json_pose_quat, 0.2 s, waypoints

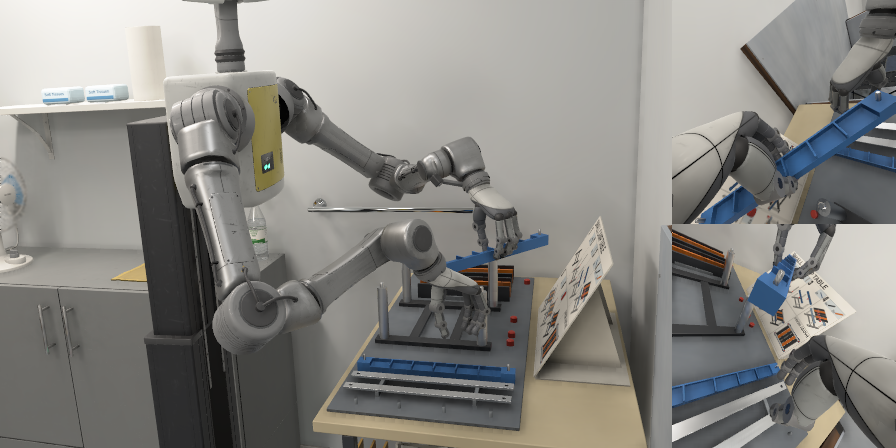R 529 -136 153, 0 0 -100, 83 56 0, 36, tips 14 25 134, 25 77 135, 7 77 135, -11 78 131. L 608 61 258, 1 -1 -100, -71 71 -1, 25, tips 15 -28 134, 25 -69 135, 7 -70 135, -11 -69 132. Base. Camera 578 -1435 687, -21 95 -23, 98 20 -6
{"right": {"position": [0.529, -0.136, 0.153], "rotation": [0.001, -0.471, -0.882, 0.000], "gripper": 0.036, "thumb": [0.014, 0.025, 0.134], "index": [0.025, 0.077, 0.135], "middle": [0.007, 0.077, 0.135], "ring": [-0.011, 0.078, 0.131]}, "left": {"position": [0.608, 0.061, 0.258], "rotation": [0.003, -0.382, 0.924, -0.005], "gripper": 0.025, "thumb": [0.015, -0.028, 0.134], "index": [0.025, -0.069, 0.135], "middle": [0.007, -0.070, 0.135], "ring": [-0.011, -0.069, 0.132]}, "base": [0.000, 0.000, 0.000]}

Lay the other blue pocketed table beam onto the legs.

{"right": {"position": [0.527, -0.131, 0.148], "rotation": [-0.003, -0.451, -0.892, -0.002], "index": [0.024, 0.077, 0.135], "middle": [0.007, 0.077, 0.136]}, "left": {"position": [0.632, 0.119, 0.255], "rotation": [0.003, -0.488, 0.873, -0.004], "gripper": 0.010, "thumb": [0.017, -0.054, 0.126], "index": [0.023, -0.054, 0.131], "middle": [0.006, -0.063, 0.133], "ring": [-0.012, -0.066, 0.130]}, "base": [0.000, 0.000, -0.001]}
